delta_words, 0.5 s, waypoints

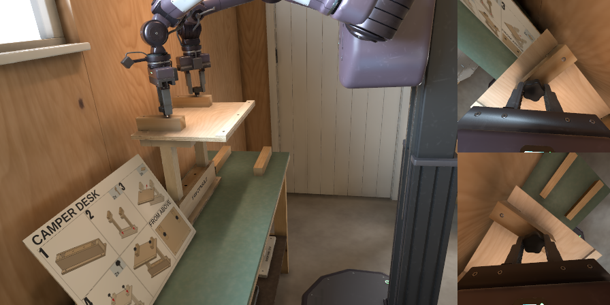R -136 224 1198, 0 100 0, 89 0 45, 37. L -203 225 948, 0 100 0, -43 0 90, 36. Base. Camera 609, -3 37 93, 100 9 0

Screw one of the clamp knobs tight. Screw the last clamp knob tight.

R down 1 near 1 cw 61 close 3 L down 1 near 1 cw 63 close 3 B500500500
